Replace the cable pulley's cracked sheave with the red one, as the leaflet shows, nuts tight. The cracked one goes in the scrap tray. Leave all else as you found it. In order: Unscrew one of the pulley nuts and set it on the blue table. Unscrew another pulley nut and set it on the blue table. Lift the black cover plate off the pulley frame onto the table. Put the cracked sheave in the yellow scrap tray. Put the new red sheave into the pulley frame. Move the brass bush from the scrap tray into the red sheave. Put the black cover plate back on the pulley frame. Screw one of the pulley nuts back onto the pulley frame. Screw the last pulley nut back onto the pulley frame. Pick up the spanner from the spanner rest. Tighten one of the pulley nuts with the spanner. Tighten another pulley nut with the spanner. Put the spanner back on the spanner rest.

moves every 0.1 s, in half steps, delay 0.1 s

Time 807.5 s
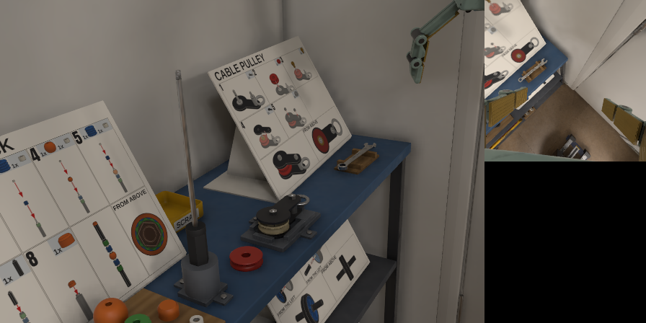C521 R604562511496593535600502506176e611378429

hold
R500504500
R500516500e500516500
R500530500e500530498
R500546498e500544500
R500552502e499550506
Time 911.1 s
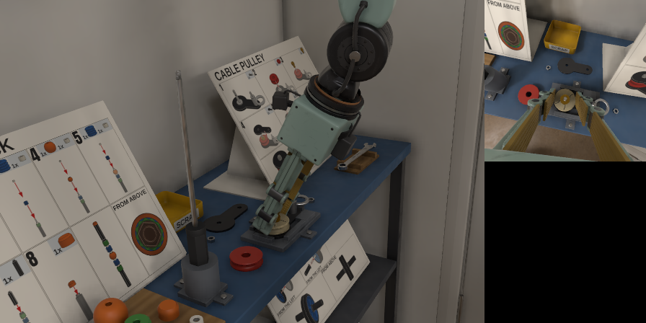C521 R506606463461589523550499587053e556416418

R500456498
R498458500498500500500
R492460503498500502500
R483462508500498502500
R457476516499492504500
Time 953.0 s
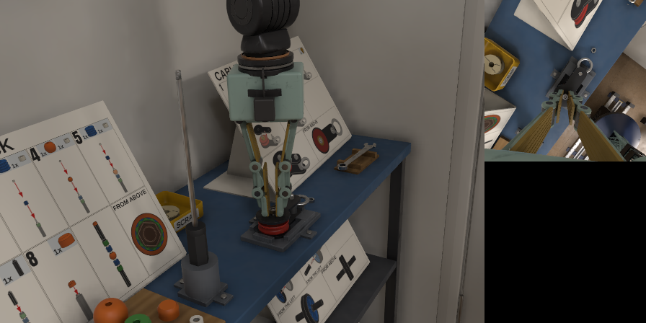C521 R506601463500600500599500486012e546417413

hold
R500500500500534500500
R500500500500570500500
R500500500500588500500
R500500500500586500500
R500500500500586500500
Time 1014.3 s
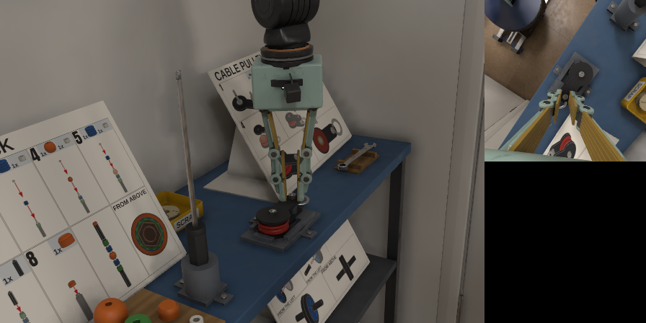C521 R515601478500600500400500497020e553420421

R500500500500416500500
R500500500500418500500
R500500500500418500500
R500500500500416500500
R500500500500416500500
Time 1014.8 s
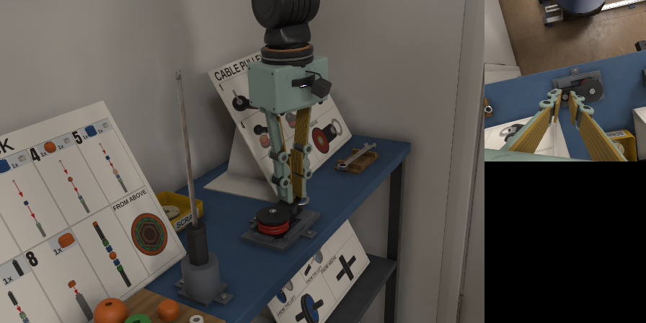C521 R515601478500600500424500435020e553420421

R500500500500416500500
R500500500500416500500
R500500500500416500500
R500500500500416500500
R500500500500416500500
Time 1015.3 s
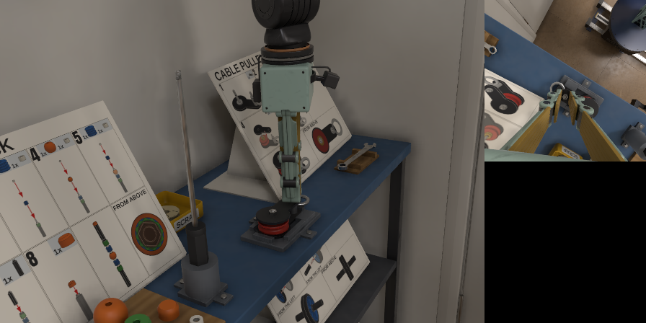C521 R515601478500600500489500401020e553420421

R500500500500416500500
R500500500500416500500
R500500500500416500500
R500500500500416500500
R500500500500416500500
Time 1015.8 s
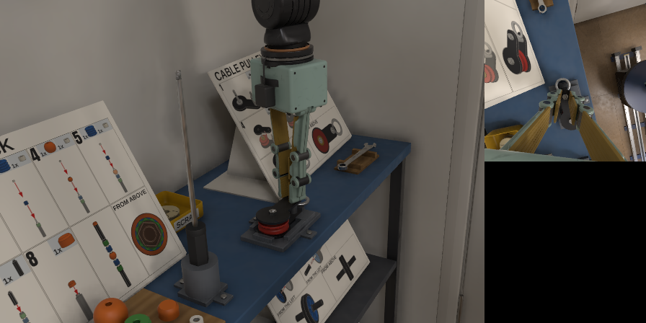C521 R515601478500600500567500425020e553420422

R500500500500416500500
R500500500500414500500
R500500500500430500480
R500500500500460500500
R500500500500486500500
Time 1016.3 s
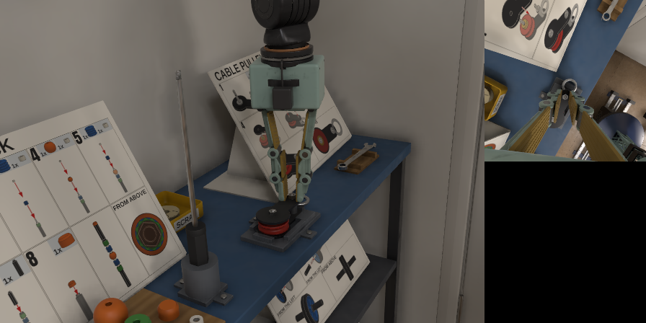C521 R515601478500600500598500479020e553420421

hold
hold
hold
hold
hold
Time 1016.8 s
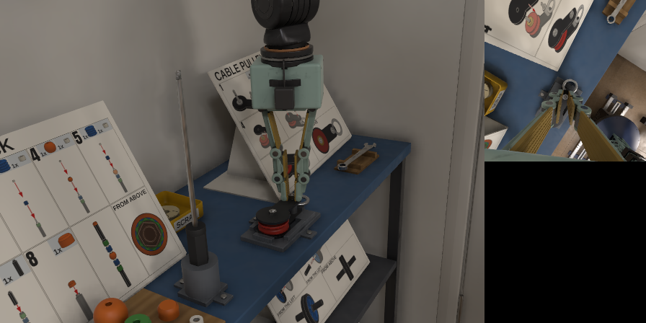C521 R515601478500600500598500480012e553420421

hold
R500500500500532500500
R500500500500566500500
R500500500500584500500
R500500500500584500500
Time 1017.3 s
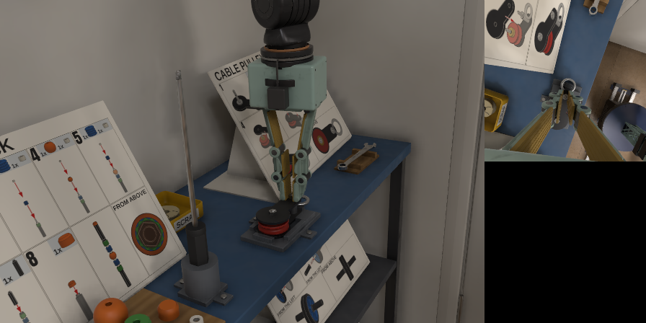C521 R515601478500600500584500445012e553420422

R500500500500584500500
R500500500500584500500
R500500500500584500500
R500500500500584500500
R500500500500584500500
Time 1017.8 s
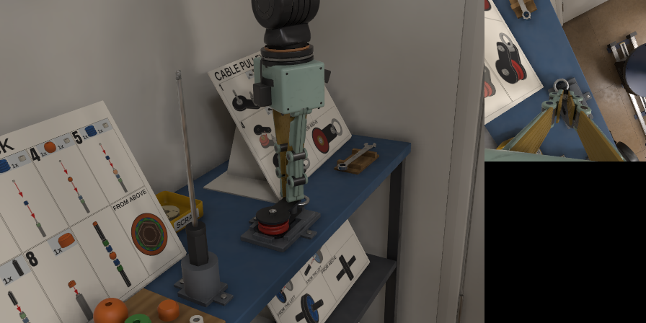C521 R515601478500600500523500403012e553420422

R500500500500584500500
R500500500500584500500
R500500500500584500500
R500500500500584500500
R500500500500584500500
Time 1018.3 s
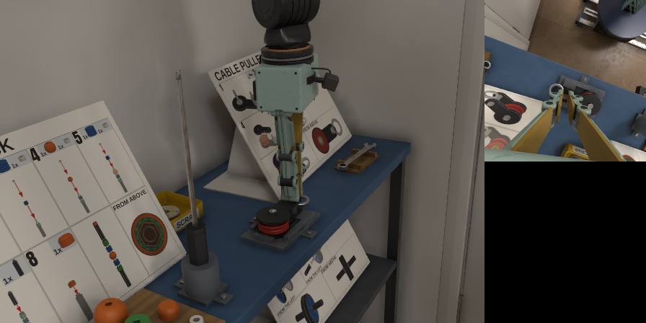C521 R515601478500600500450500413012e553420422

R500500500500584500500
R500500500500584500500
R500500500500584500500
R500500500500584500500
R500500500500584500500
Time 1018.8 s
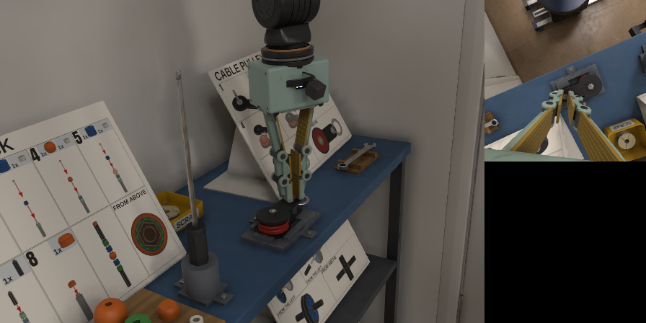C521 R515601478500600500404500472012e553420422

R500500500500584500500
R500500500500584500500
R500500500500584500500
R500500500500584500500
R500500500500582500500
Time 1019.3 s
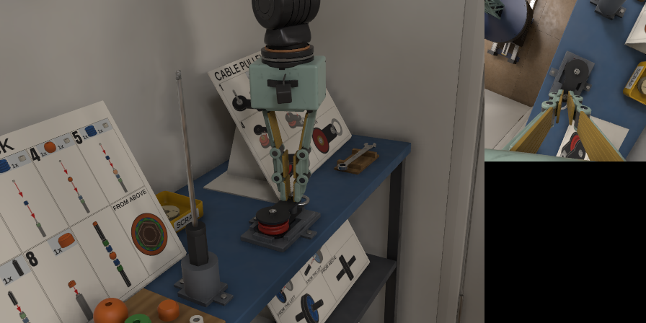C521 R515601478500600500411500545012e553420422

R500500500500584500500
R500500500500584500500
R500500500500584500500
R500500500500584500500
R500500500500584500500
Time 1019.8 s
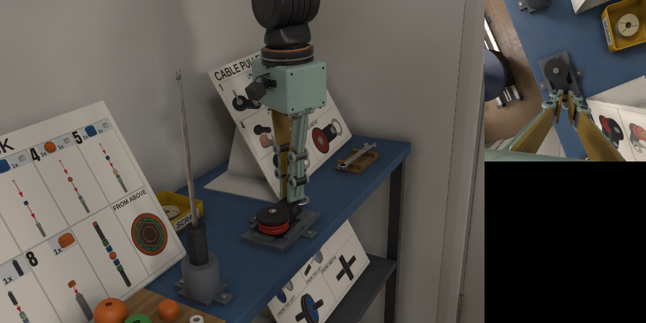C521 R515601478500600500466500594012e553420422

R500500500500584500500
R500500500500584500500
R500500500500584500500
R500500500500584500500
R500500500500586500500
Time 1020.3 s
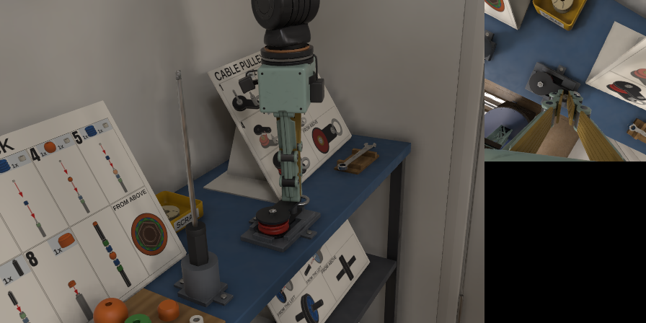C521 R515601478500600500540500592012e553420422

R500500500500570500510
R500500500500540500508
R500500500500516500500
hold
hold
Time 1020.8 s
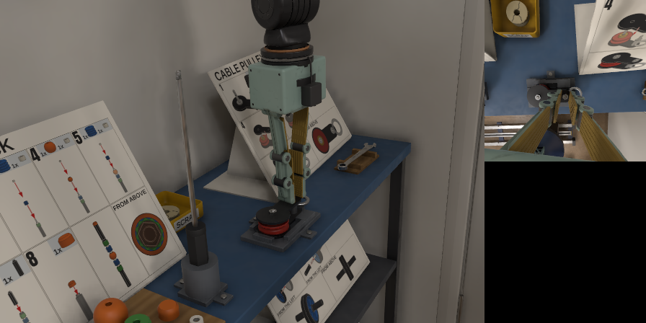C521 R515601478500600500569500572020e553420422

hold
hold
R500500500500466500500
R500500500500432500500
R500500500500416500500
R500500500500416500500
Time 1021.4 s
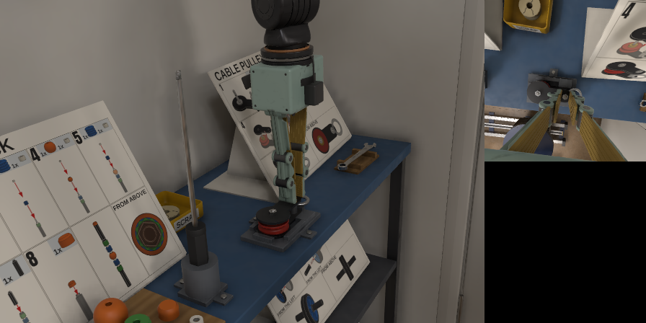C521 R515601478500600500551500586020e553420422

R500500500500416500500
R500500500500416500500
R500500500500416500500
R500500500500416500500
R500500500500416500500
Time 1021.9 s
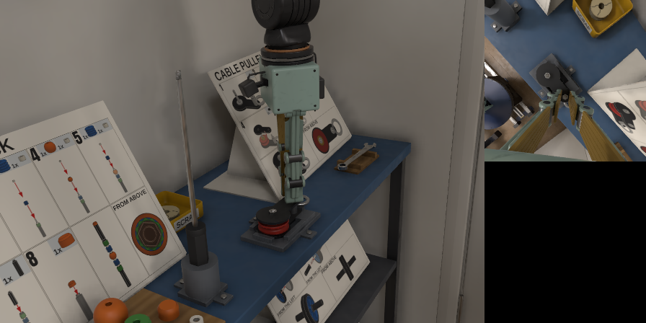C521 R515601478500600500470500596020e553420421

R500500500500416500500
R500500500500416500500
R500500500500416500500
R500500500500416500500
R500500500500416500500
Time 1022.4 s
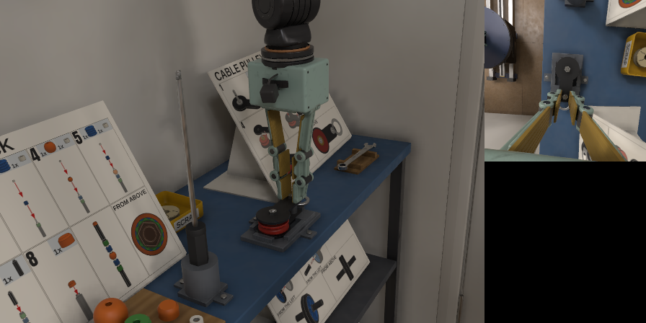C521 R515601478500600500413500549020e553420421

R500500500500418500500
R500500500500418500500
R500500500500416500500
R500500500500416498500
R500500500500416498500
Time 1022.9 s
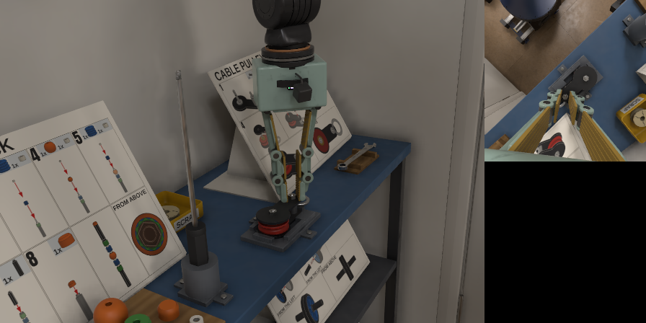C521 R515601478500600500403500476020e553420422

R500500500500418500500
R500500500500416500500
R500500500500416500500
R500500500500416500500
R500500500500416500500
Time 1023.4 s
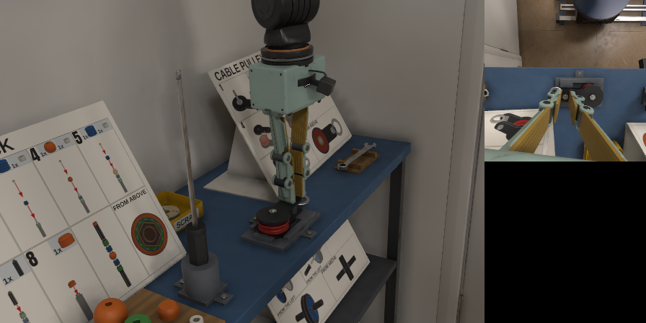C521 R515601478500600500446500416020e553420422

R500500500500416500500
R500500500500418500500
R500500500500418500500
R500500500500416500500
R500500500500416500500
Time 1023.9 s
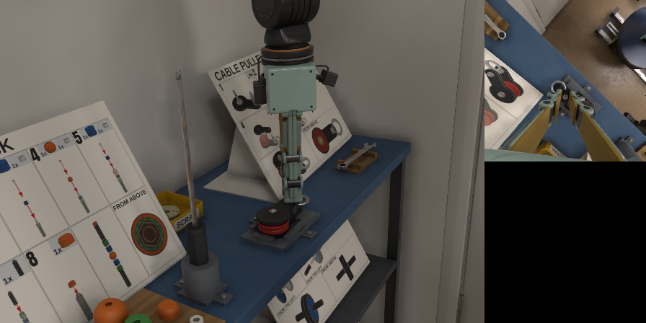C521 R515601478500600500518500402020e553420422

R500500500500416500500
R500500500500416500500
R500500500500416500500
R500500500500416500500
R500500500500416500500
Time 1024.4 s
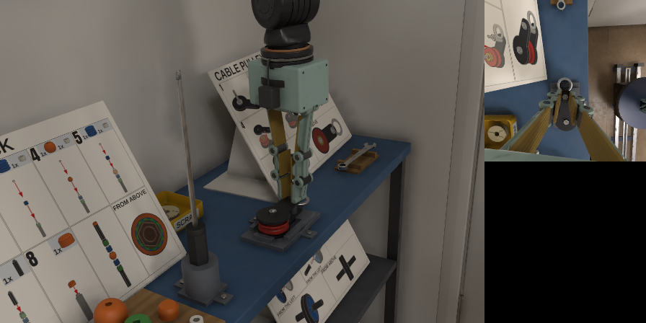C521 R515601478500600500576500435020e553420422

R500500500500430500480
R500500500500460500500
R500500500500484500500
hold
hold
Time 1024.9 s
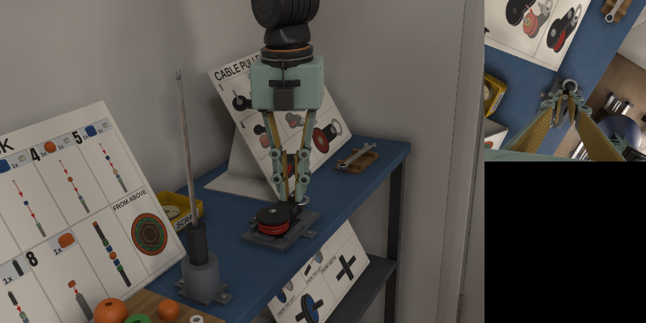C521 R515601478500600500598500479012e553420422

hold
hold
R500500500500534500500
R500500500500568500500
R500500500500584500500
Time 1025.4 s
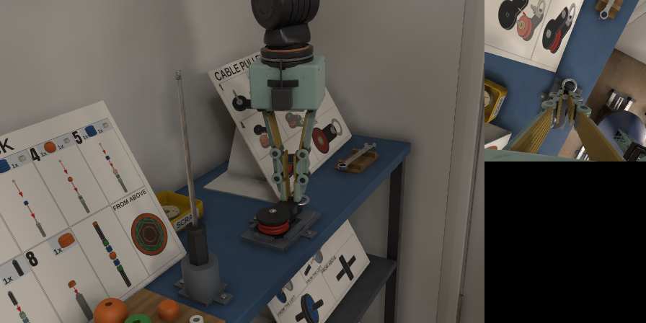C521 R515601478500600500590500457012e553420422

R500500500500584500500
R500500500500584500500
R500500500500584500500
R500500500500584500500
R500500500500584500500
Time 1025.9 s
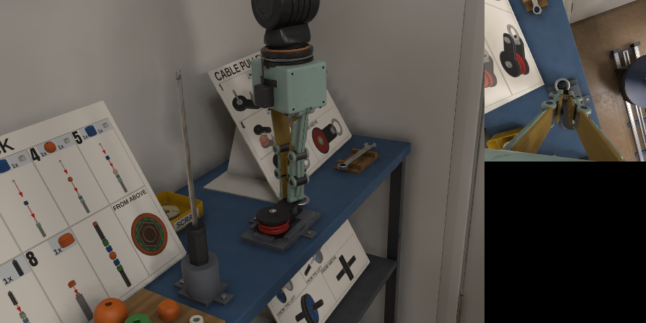C521 R515601478500600500543500410012e553420422

R500500500500584500500
R500500500500584500500
R500500500500584500500
R500500500500584500500
R500500500500584500500
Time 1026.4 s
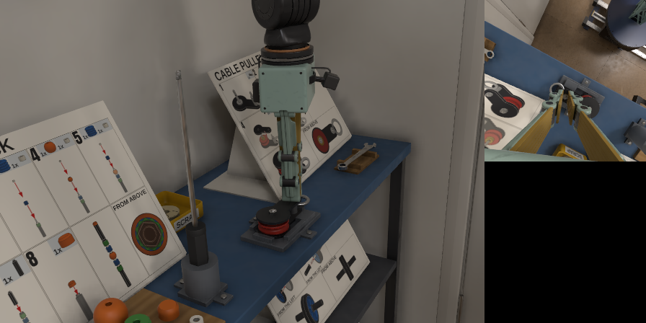C521 R515601478500600500462500408012e553420422

R500500500500586500500
R500500500500584500500
R500500500500584500500
R500500500500584500500
R500500500500584500500
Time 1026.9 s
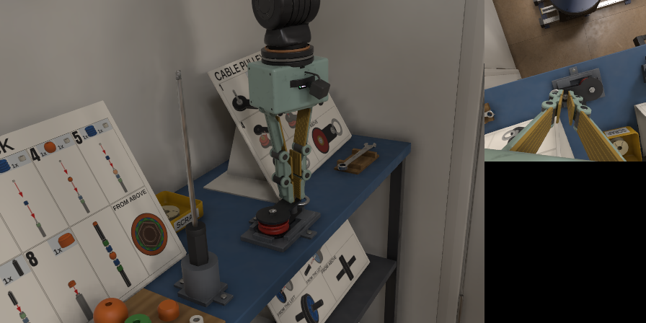C521 R515601478500600500408500460012e553420422

R500500500500584500500
R500500500500584500500
R500500500500584500500
R500500500500584500500
R500500500500584500500
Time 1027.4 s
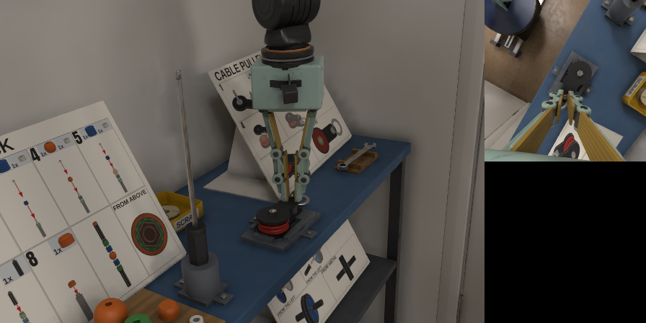C521 R515601478500600500404500527012e553420422

R500500500500584500500
R500500500500584500500
R500500500500584500500
R500500500500586500500
R498500500500586500500
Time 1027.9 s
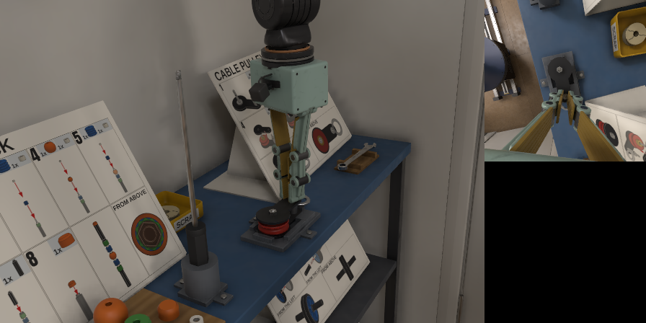C521 R516601478500600500448500585012e553420422

R498500500500580500500
R500500500500552500500
R500502500500522500500
hold
hold
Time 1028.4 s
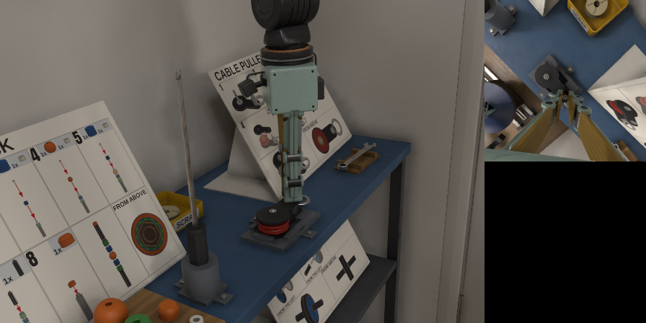C521 R515601478500600500491500600013e553420422

R500500500500502500511
hold
hold
R500500500500500500500
hold
R500502500
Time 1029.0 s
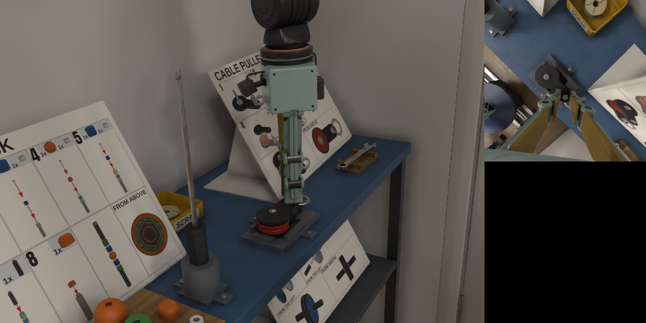C521 R515601478500600500491500600024e553420422

R500500500
R502482500
R505466507500498500500
R522464532500488500500
R542482561498476500503
R560496586498468500500
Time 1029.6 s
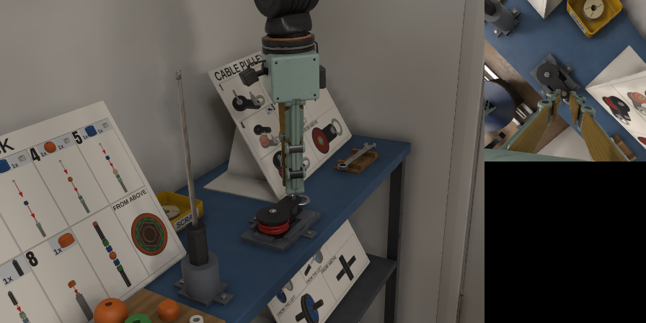C521 R517596480500600501488500599024e556417420

R570500597498462500500
R574500602498460500500
R574500604500460500505
R574500604502458500500
R574502604504458499506
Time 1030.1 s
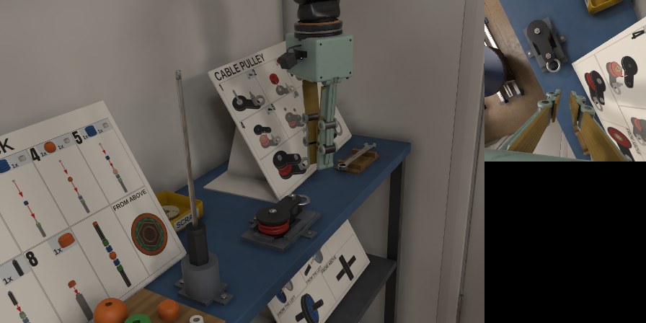C521 R536595507500600497453502588028e570426437

R576502604504458499500
R572502602504458499500
R565502595506462501500
R553506577506468501500
R535516550506480499500
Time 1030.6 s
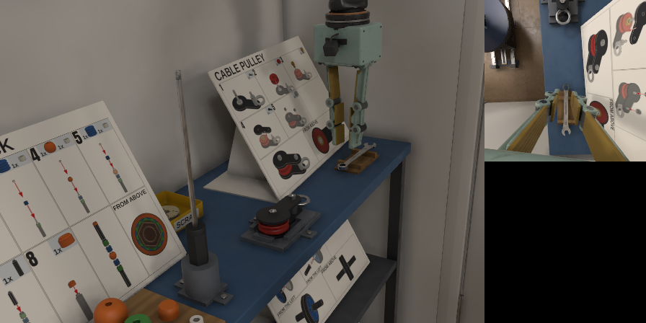C521 R552595530499600497427501568030e580434447

R517530525505490497500
R503526507
R500510500504500499500
hold
hold
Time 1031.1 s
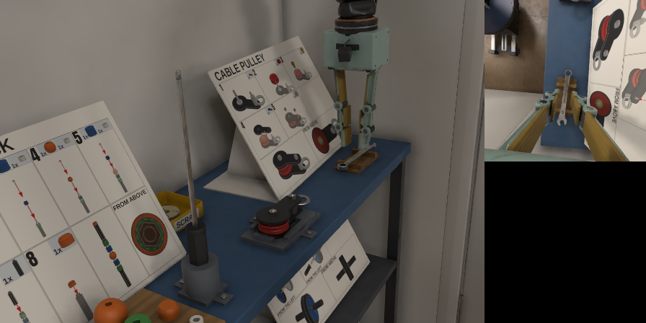C521 R557600537500600499420501560030e582439452

R500516500
R500530502
R502540502
R502534500
R500528500502500500500
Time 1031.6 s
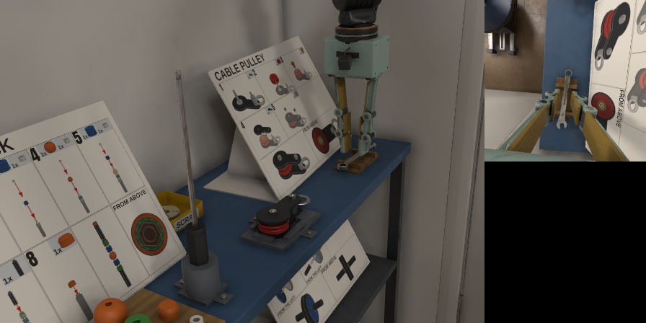C521 R557605537500600500420500560030e582441453

R500524500
R500516500
hold
hold
R500500500500500500469
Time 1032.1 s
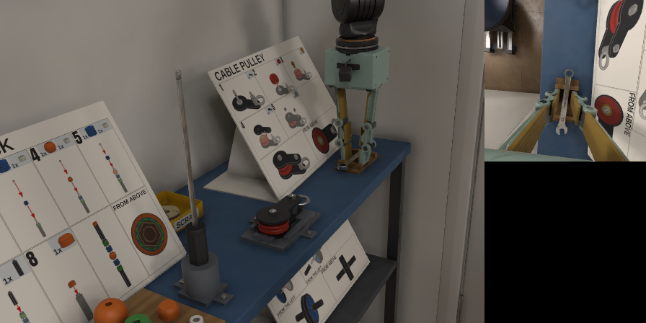C521 R557610537500600500420500560030e581444455

hold
hold
hold
hold
hold
hold
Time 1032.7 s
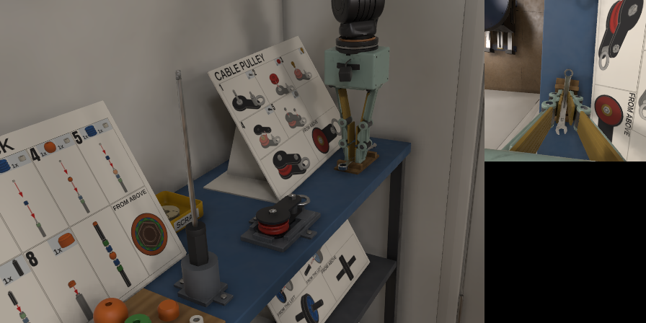C521 R557610537500600500420500560012e581444455

hold
R500478500
R500456500500498500500
R499438492500486500500
R498442484498472500500
R499460467496448497500
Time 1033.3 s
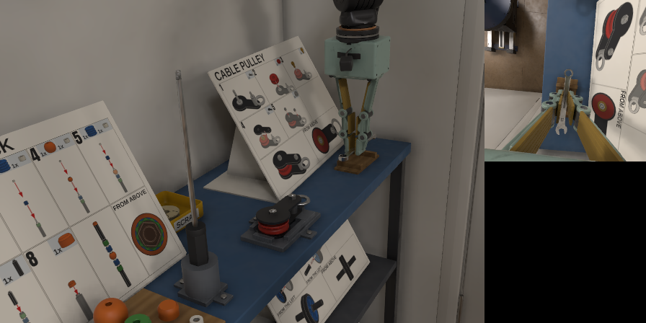C521 R557603537500600501418499557012e582439452

R501482456494426497500
R502498448492416497500
R502498448492414499500
R499498449492412501500
R495500451492412501500
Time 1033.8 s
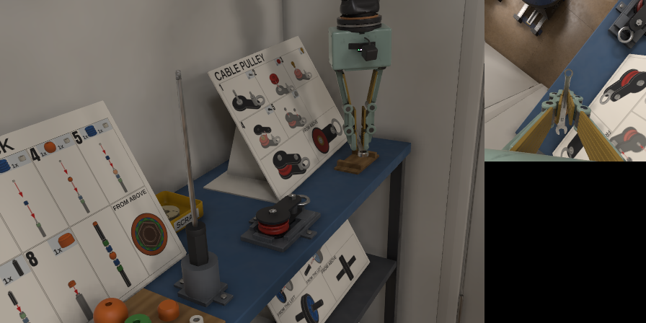C521 R557597524502600498400501490012e581430445

R491502452492412501500
R486498458494410501500
R480498461493410503500
R475498466493410503500
R468502469493408503500
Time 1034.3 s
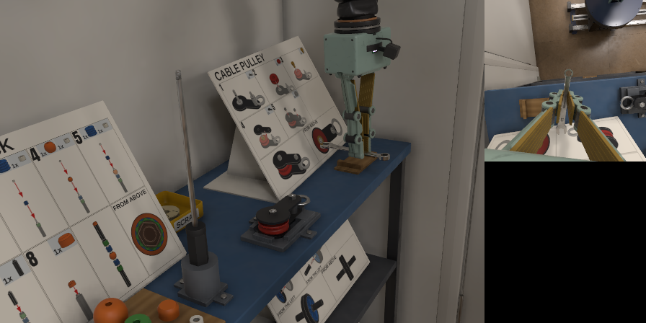C521 R554597514503600495432499427012e579427441

R461500474495408503500
R455500479497408504500
R450498482497410506500
R446500484497410506500
R443500488499410506500
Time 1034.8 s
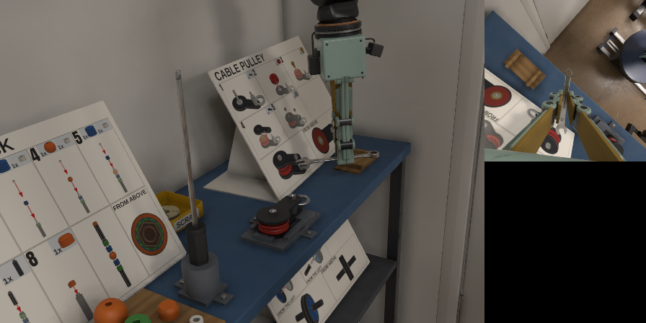C521 R543597507505600495516494401012e570426437

R441500489499408506500
R441500491499408506500
R441502491501412506500
R451508493501428504500
R464514495501448504500
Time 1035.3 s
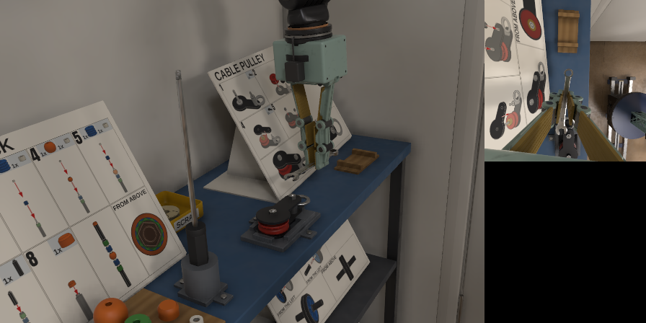C521 R528598504504600498582495444012e561428434

R482524499500472502500
R494528499500488502500
R500522500500498502500
hold
hold
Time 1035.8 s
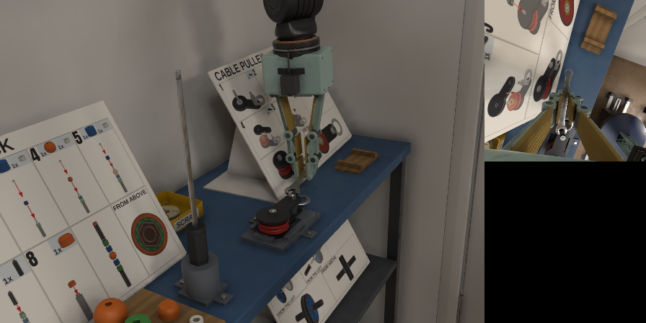C521 R524603504503600499591496460012e559431436

hold
R497498493500498500500
R496498487
R497498481500498500500
R497500481
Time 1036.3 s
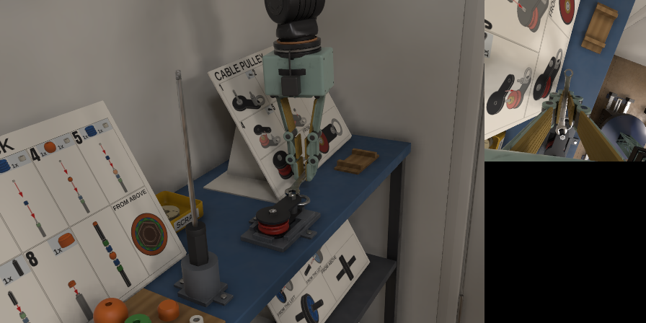C521 R524603502503600499592497461012e559429435

R497500479
R498500484
R499498490
hold
R500500498
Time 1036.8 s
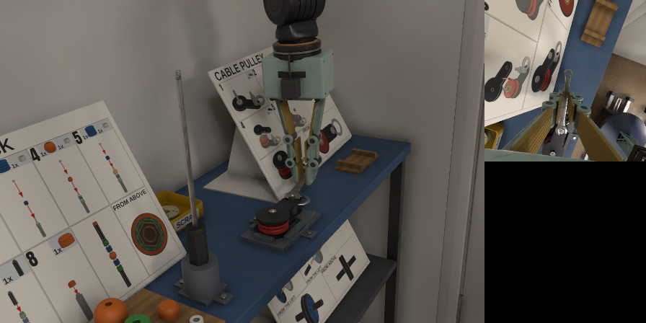C521 R524603499503600499592497461012e558428433

hold
hold
R505500497500506500500
R511500494500516500500
R520500489500528500500
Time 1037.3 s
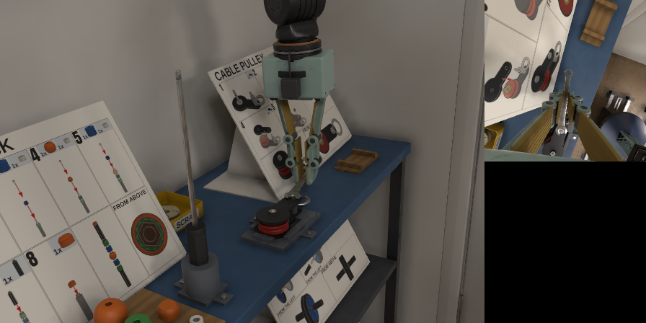C521 R524603499503600499591497460012e558428433

R525500483498536498500
R527500480498540498500
R525500479496542497500
R526500478496542497500
R524500475496540497500
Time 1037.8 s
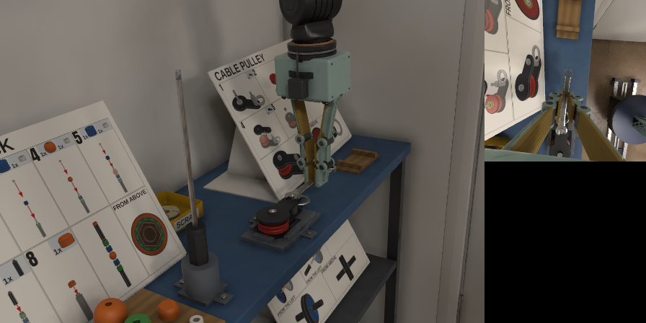C521 R530603495501600500575499434012e562425432

R522500473496542497500
R520500473494542497500
R519500470494542497500
R517500468494542497500
R513500468494542499500
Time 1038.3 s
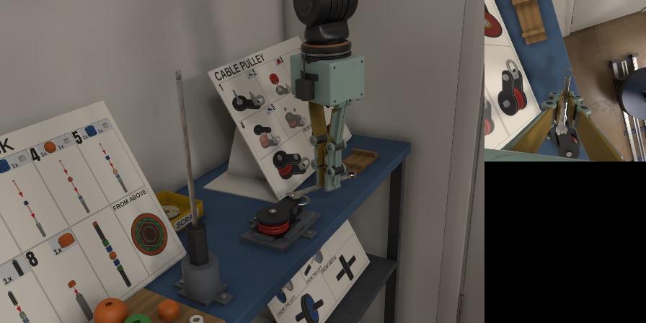C521 R535603489501600500545499411012e565421429

R511500467494542499500
R509500465494544499500
R507500465494544499500
R505500464494544501500
R503500464494544501500
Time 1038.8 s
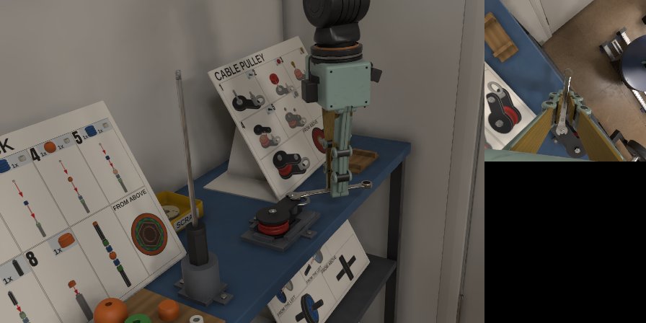C521 R538603481501600500512499401012e566418426

R499500464494544501500
R497500463494544501500
R495500463494544501500
R493500463494544501500
R489500462496544501500
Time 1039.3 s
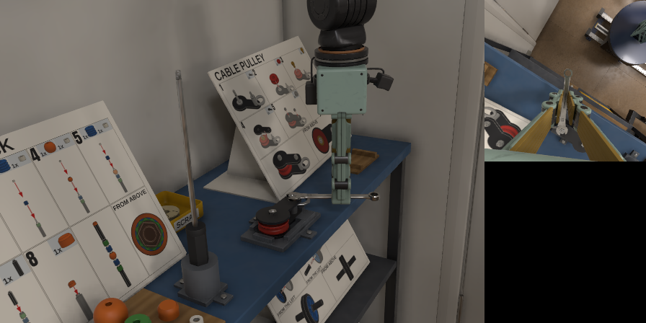C521 R538603474500600499478499403012e565415423

R487500464496546501500
R485500465495546503500
R483500467493544503500
R479500467495544503500
R476500468495546503500
